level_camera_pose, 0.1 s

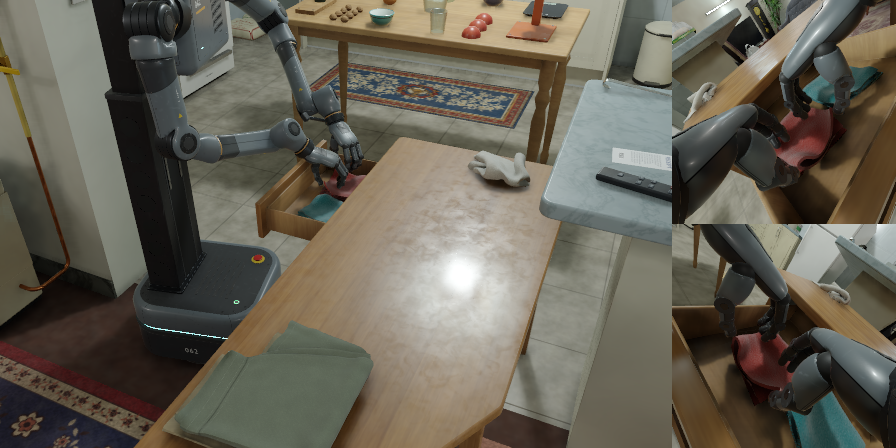R -34 1002 1691, 9 99 9, 100 -9 2, 40, tips 17 18 124, 26 75 124, 6 75 125, -15 75 121. L 7 1000 1777, 0 99 -13, -62 10 78, 40, tips 17 -19 124, 26 -75 125, 6 -75 124, -15 -75 121. Base. Camera 1657, -1 57 82, 100 1 0
R492751673509599509600491502040t500500500i500500500m500500500r500500500 L502750694500599487438510578040t500500500i500500500m500500500r500500500 B500500500

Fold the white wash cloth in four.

R492748672509599508600491502040 L502747694500599487438510578040
